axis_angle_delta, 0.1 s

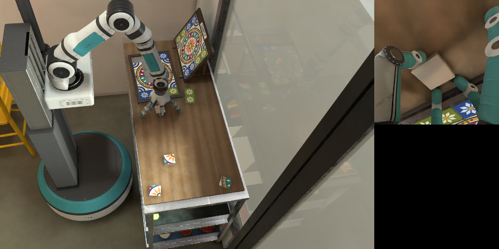R 483 -11 26, 0 4 -100, -6 100 4, 61, tips 0 -39 147, 98 -32 140, 23 31 147, -22 31 146, -99 -32 140. Base. Camera 299 -1087 1539, 17 52 -83, 98 -18 9

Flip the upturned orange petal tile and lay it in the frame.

position: 0.0 -0.2 0.5; rotation: 1.00 0.10 0.00 7.4; gripper: 6.4; thumb: 0.0 -0.2 0.0; index: 0.1 0.0 -0.1; middle: 0.1 0.1 0.0; ring: -0.1 0.1 0.0; little: 0.0 0.0 0.0
base: 0.0 0.0 0.0
